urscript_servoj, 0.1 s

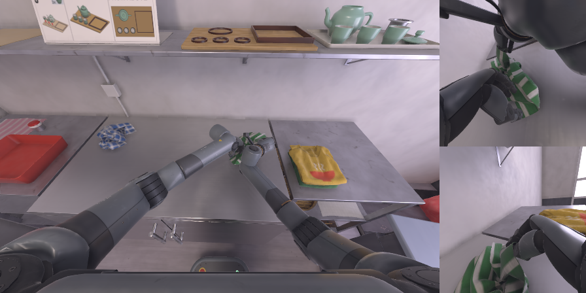R joints 21 12 -28 66 -49 -66 144, 694 -239 91, 76 -3 -65, 14 -97 21, 0, tips 16 41 124, 24 50 125, 6 51 126, -13 47 121. L joints 48 8 -51 60 44 -50 -6, 637 -87 47, 0 3 -100, -59 81 2, 39, tips 17 -19 124, 26 -75 125, 6 -75 125, -15 -75 121. Torso joints 803. Base. Head 0 49. Camera 128 0 685, 66 0 -75, 0 -100 0
servoj([0.3609, 0.2035, -0.4972, 1.1598, -0.8501, -1.1460, 2.5215]) # right
rq_move(255) # right
set_thumb([0.016, 0.041, 0.124]) # right
set_index([0.024, 0.050, 0.125]) # right
set_middle([0.006, 0.051, 0.126]) # right
set_ring([-0.013, 0.047, 0.121]) # right
servoj([0.8355, 0.1315, -0.8839, 1.0470, 0.7690, -0.8744, -0.1035]) # left
rq_move(151) # left
set_thumb([0.017, -0.019, 0.124]) # left
set_index([0.026, -0.075, 0.125]) # left
set_middle([0.006, -0.075, 0.125]) # left
set_ring([-0.015, -0.075, 0.121]) # left
set_torso([0.803])
set_base([0.000, 0.000, 0.0000])
set_head([0.0004, 0.8485])

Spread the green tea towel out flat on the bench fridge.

set_thumb([0.022, 0.077, 0.105]) # right
set_index([0.022, 0.028, 0.113]) # right
set_middle([0.006, 0.038, 0.119]) # right
set_ring([-0.013, 0.047, 0.120]) # right
servoj([0.8670, 0.0856, -0.8875, 0.9494, 0.7803, -0.8389, -0.1091]) # left
rq_move(135) # left
set_thumb([0.017, -0.016, 0.124]) # left
set_index([0.027, -0.078, 0.125]) # left
set_middle([0.006, -0.078, 0.125]) # left
set_ring([-0.016, -0.078, 0.121]) # left
set_base([0.000, 0.000, 0.0001])
set_head([-0.0016, 0.8487])
